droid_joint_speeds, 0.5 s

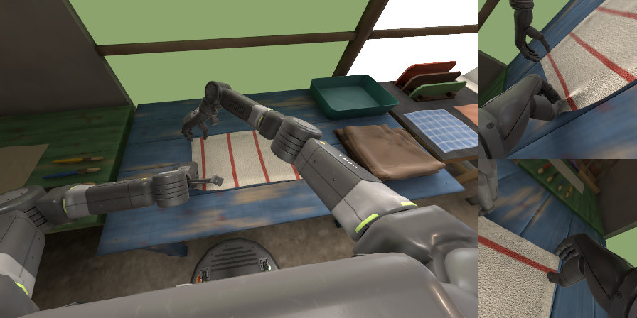R joints 74 -3 -68 38 90 -65 -57, 578 95 815, 0 1 -100, 5 100 1, 39, tips 15 20 125, 21 74 125, 4 74 125, -13 74 121, -28 77 109. L joints 60 40 -86 132 21 -93 88, 374 102 802, 0 0 -100, -100 0 0, 0, tips 16 -46 121, 17 -61 125, 4 -55 124, -12 -53 122, -28 -55 109. Torso joints 258. Base. Head -8 52. Camera 101 -9 1335, 55 -9 -83, -14 -99 1

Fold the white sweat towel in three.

[0.01, -0.02, -0.06, -0.07, 0.09, 0.01, -0.09, 0.59, 0.000, 0.000, 0.000, 0.000, 0.000, 0.000, 0.000, 0.000, 0.000, 0.000, 0.000, 0.000, 0.000, 0.000, 0.000, 0.00, 0.00, 0.00, 0.00, 0.00, 0.00, 0.00, 1.00, 0.000, 0.000, 0.000, 0.000, 0.000, 0.000, 0.000, 0.000, 0.000, 0.000, 0.000, 0.000, 0.000, 0.000, 0.000, -0.001, 0.000, 0.000, 0.000, 0.00, 0.00]
